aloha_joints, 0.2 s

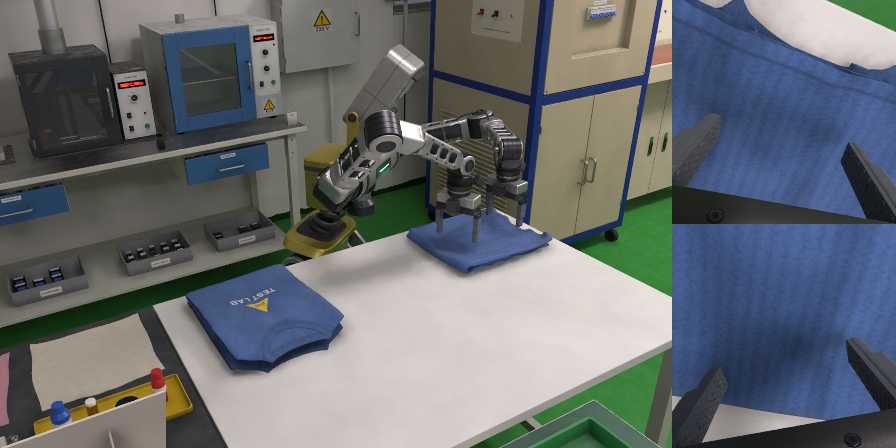R joints 142 20 -134 113 -47 59 163, 371 -91 61, 1 0 -100, 98 -20 0, 100. L joints 104 22 -94 86 -77 92 -53, 468 63 61, 0 0 -100, 89 -46 0, 100. Torso joints 236. Base. Camera 779 -1644 854, -41 80 -43, 90 44 -3
[1.810, 0.381, -1.640, 1.506, -1.350, 1.605, -0.923, 0.91, 2.476, 0.345, -2.336, 1.979, -0.824, 1.029, 2.847, 0.91, 0.236, 0.000, 0.000, 0.000]

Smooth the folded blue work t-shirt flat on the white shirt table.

[1.793, 0.369, -1.640, 1.498, -1.364, 1.597, -1.002, 0.91, 2.485, 0.334, -2.359, 2.009, -0.825, 0.991, 2.920, 0.91, 0.236, 0.000, 0.000, 0.000]
